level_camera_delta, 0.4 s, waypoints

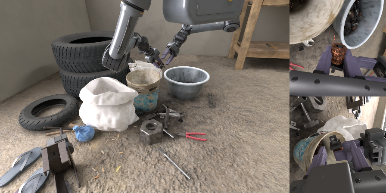R 134 355 1076, -59 61 -53, -52 -79 -33, 54. L 89 386 1075, 51 79 34, 59 -61 53, 29. Base. Camera 777, -2 52 86, 100 4 0

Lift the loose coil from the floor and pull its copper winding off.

R477523480501500500500 L499499499500500500471 B500500500
